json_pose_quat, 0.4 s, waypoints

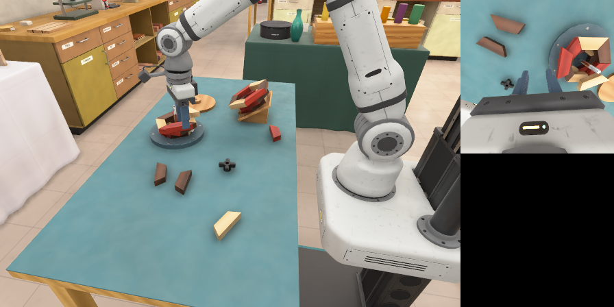R 580 -23 122, 1 0 -100, 60 -80 1, 36. Base. Camera 313 629 513, 16 -79 -59, -98 -19 0
{"arm": {"position": [0.580, -0.023, 0.122], "rotation": [0.002, 0.949, 0.314, 0.005], "gripper": 0.036}, "base": [0.000, 0.000, 0.000]}

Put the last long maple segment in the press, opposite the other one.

{"arm": {"position": [0.507, 0.081, 0.106], "rotation": [-0.001, 0.913, 0.408, 0.004]}}
